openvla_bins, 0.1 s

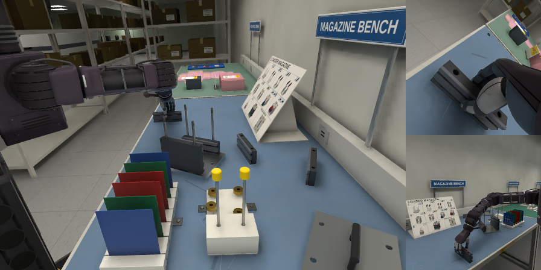R -180 -100 1126, 5 90 43, -8 -42 90, 19, tips 13 21 104, 17 52 105, 4 52 105, -11 50 102, -23 49 91. Base. Camera 415, -6 -90 -43

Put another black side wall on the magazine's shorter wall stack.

128 119 123 128 128 128 11 128 128 128 128 128 128 128 128 128 128 128 128 128 128 128 128 128 128
